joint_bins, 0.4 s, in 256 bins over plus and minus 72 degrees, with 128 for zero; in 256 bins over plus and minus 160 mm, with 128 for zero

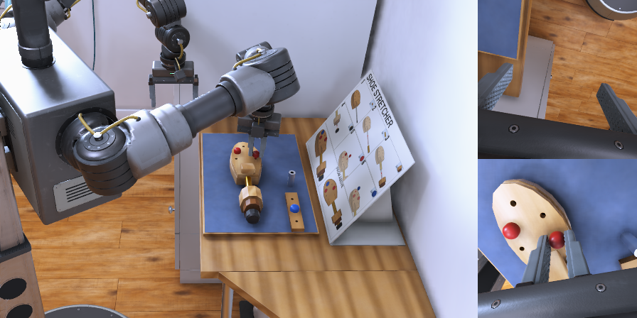R joints 103 4 -119 79 -65 18 119, 577 -78 76, 0 0 -100, 73 -69 0, 19. L joints 113 23 -111 119 -69 12 -117, 458 159 143, 2 0 -100, -85 52 -2, 104. Torso joints 705. Base. Camera -272 -1082 1057, 49 62 -61, 81 -58 6

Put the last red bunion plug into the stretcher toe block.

127 128 128 127 128 127 128 0 128 128 128 128 128 128 128 242 128 128 128 128
